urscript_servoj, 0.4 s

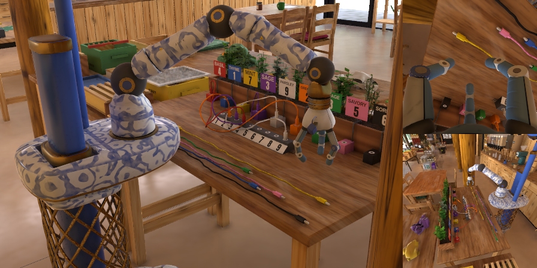R joints 32 55 -38 72 34 62 -162, 411 -464 941, 0 -3 -100, -1 100 -3, 66, tips 0 -41 147, 36 20 147, -35 20 147. Torso joints 578. Base. Camera -519 -1250 1505, 52 77 -38, 82 -57 -4
servoj([0.5558, 0.9615, -0.6578, 1.2533, 0.5852, 1.0860, -2.8321])
rq_move(137)
set_thumb([0.000, -0.041, 0.147])
set_index([0.036, 0.020, 0.147])
set_middle([-0.035, 0.020, 0.147])
set_torso([0.578])
set_base([0.000, 0.000, 0.0000])

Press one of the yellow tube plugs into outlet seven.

servoj([0.5992, 1.0049, -0.6276, 1.2134, 0.5848, 1.0695, -2.8909])
set_index([0.036, 0.021, 0.147])
set_middle([-0.035, 0.020, 0.146])
set_base([0.000, 0.000, -0.0001])
